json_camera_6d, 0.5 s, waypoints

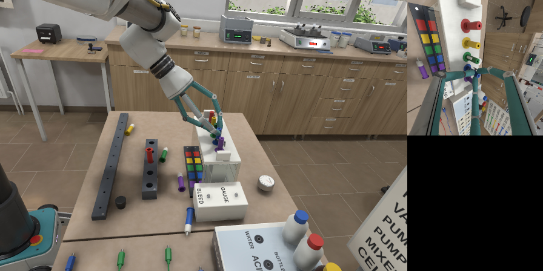R 35 -16 658, 61 69 38, 72 -28 -64, 9, tips 0 -8 198, 12 5 199, -11 7 199. Base. Camera 526, 10 -83 -55
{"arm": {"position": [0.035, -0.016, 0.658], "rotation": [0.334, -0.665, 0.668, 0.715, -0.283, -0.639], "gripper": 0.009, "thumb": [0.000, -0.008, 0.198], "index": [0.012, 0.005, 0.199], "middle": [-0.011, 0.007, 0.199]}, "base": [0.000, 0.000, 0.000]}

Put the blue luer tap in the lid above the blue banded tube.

{"arm": {"position": [0.034, -0.010, 0.663], "rotation": [0.333, -0.674, 0.660, 0.715, -0.275, -0.642], "gripper": 0.000, "thumb": [0.000, -0.006, 0.197], "index": [0.004, 0.004, 0.197], "middle": [-0.002, 0.004, 0.196]}, "base": [0.000, 0.000, 0.000]}
